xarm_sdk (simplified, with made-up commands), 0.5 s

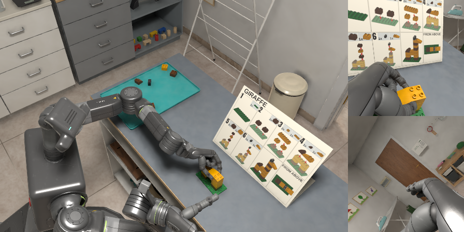R 451 -446 423, 99 -11 6, -12 -99 10, 96, tips 15 -12 123, 21 106 124, 4 106 125, -13 107 122, -28 104 102. L 610 -148 80, 19 -68 -71, -97 -26 -2, 15, tips 17 -26 124, 16 -68 125, 6 -45 63, -10 -43 56, -22 -41 51. Base. Camera 220 -716 1174, 24 62 -75, 94 -35 0
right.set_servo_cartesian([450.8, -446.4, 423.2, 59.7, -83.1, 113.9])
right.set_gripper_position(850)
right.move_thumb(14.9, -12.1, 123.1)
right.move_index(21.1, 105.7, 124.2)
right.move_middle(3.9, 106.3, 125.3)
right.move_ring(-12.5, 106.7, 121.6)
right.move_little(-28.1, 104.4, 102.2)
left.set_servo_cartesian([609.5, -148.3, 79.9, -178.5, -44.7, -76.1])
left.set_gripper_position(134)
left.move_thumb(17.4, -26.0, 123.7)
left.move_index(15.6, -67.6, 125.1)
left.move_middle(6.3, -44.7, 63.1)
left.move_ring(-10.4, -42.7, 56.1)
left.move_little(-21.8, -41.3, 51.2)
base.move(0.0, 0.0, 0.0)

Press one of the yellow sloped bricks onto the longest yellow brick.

right.set_servo_cartesian([450.7, -446.6, 423.4, 59.9, -83.0, 113.6])
right.move_thumb(14.9, -12.0, 123.1)
left.set_servo_cartesian([609.3, -149.0, 79.4, -178.8, -44.5, -75.7])
left.set_gripper_position(241)
left.move_thumb(16.3, -15.3, 123.8)
left.move_index(14.9, -77.6, 125.2)
left.move_middle(6.3, -43.7, 67.1)
left.move_ring(-10.4, -41.7, 58.1)
left.move_little(-21.8, -40.3, 53.2)
base.move(-0.1, 0.2, 0.0)
